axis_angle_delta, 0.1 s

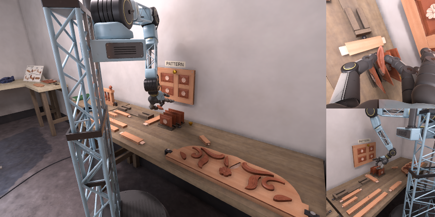R 314 400 138, 27 61 -75, 89 14 44, 18, tips 0 -21 176, 30 111 168, 0 20 178, -30 111 168. Camera 85 -830 584, 20 92 -35, 98 -22 -2

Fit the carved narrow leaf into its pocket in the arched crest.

position: 2.6 -6.1 0.0; rotation: -0.73 -0.28 0.63 8.8; gripper: 0.3; thumb: 0.0 0.4 -0.1; index: 0.0 0.0 0.0; middle: 0.0 -0.6 -0.2; ring: 0.0 0.6 -0.5
